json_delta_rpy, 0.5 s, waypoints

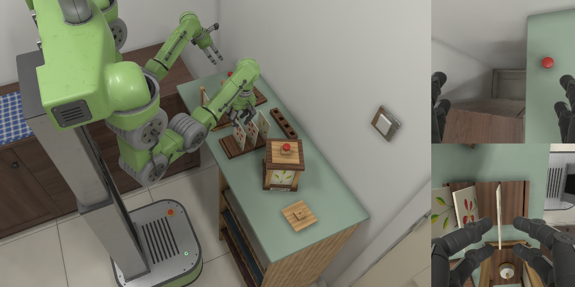R 477 11 156, -6 1 -100, -100 -1 6, 22, tips 18 -19 146, 18 19 147, -18 20 146, -18 -19 147. L 546 467 162, 48 31 -82, 5 -95 -32, 126, tips 18 74 147, 18 -74 147, -18 -74 147, -18 74 147. Base. Camera 45 -780 1188, 23 56 -80, 92 -39 -1

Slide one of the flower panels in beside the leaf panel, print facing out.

{"right": {"position": {"x": 2.2, "y": -6.1, "z": -39.9}, "rotation": {"roll": -0.2, "pitch": -0.2, "yaw": 0.0}, "thumb": {"thumb_x": 0.0, "thumb_y": -0.6, "thumb_z": 0.1}, "index": {"index_x": 0.0, "index_y": -0.1, "index_z": 0.1}, "middle": {"middle_x": 0.0, "middle_y": 0.6, "middle_z": -0.7}, "ring": {"ring_x": 0.0, "ring_y": -0.7, "ring_z": -0.5}}, "left": {"position": {"x": -0.1, "y": 0.2, "z": 0.1}}, "base": {"forward": 0.1, "left": 0.1, "turn_left": 0.0}}
